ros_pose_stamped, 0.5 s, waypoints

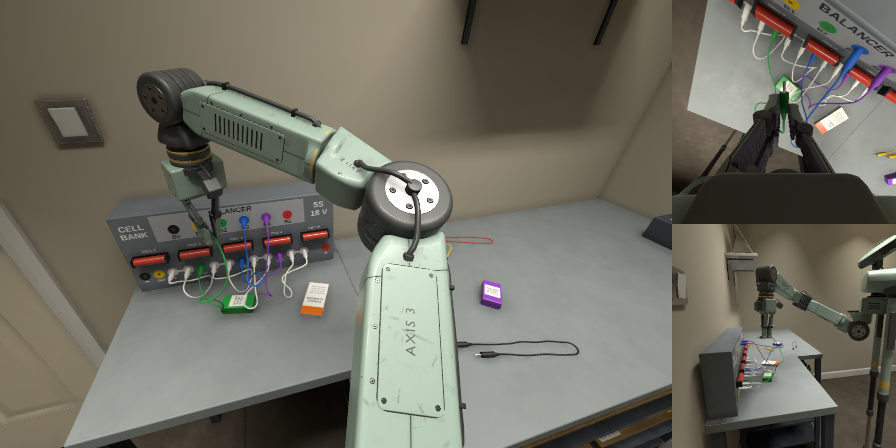R 618 385 217, 5 7 -100, 85 -53 1, 10. Base. Camera 242 24 519, 82 23 -53, 27 -96 0
pose: {position: {x: 0.6180, y: 0.3845, z: 0.2171}, orientation: {x: -0.873, y: -0.486, z: -0.037, w: 0.017}}
gripper: {position: 0.0099}
base: {forward: 0.0000, left: 0.0000, turn_left: 0.000}

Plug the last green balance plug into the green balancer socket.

pose: {position: {x: 0.6521, y: 0.4023, z: 0.1823}, orientation: {x: -0.963, y: -0.267, z: -0.036, w: 0.008}}
gripper: {position: 0.0002}
base: {forward: 0.0002, left: 0.0002, turn_left: 0.000}
